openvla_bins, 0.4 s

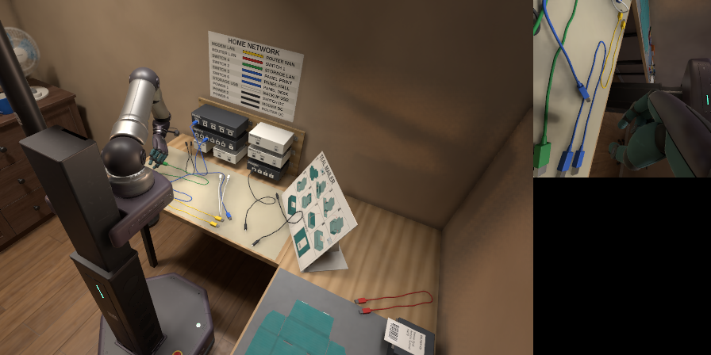R -526 -60 1395, -56 83 8, 67 50 -55, 13, tips 15 27 124, 15 66 125, 7 44 74, -10 40 66, -22 39 60. Base. Camera 997, 9 -76 -64

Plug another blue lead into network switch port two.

172 153 134 128 128 128 35 128 128 128 128 128 128 128 128 128 128 128 128 128 128 128 128 128 128
